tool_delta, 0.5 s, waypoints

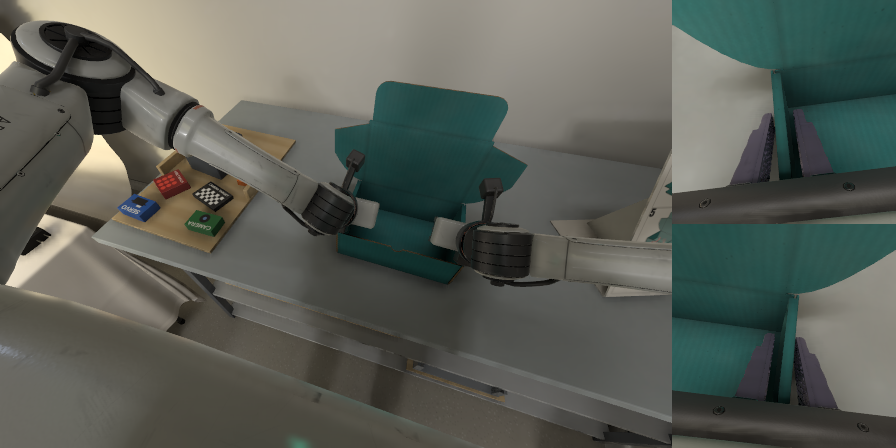R 262 461 339, 22 72 65, 95 0 -32, 24. L 44 460 412, 22 72 66, 95 0 -31, 25. Base. Head 17 52. Camera 485, 0 79 62, 100 0 0

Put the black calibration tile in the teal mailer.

R532510410503471502510 L532488417501473498500 B500500500 E499500
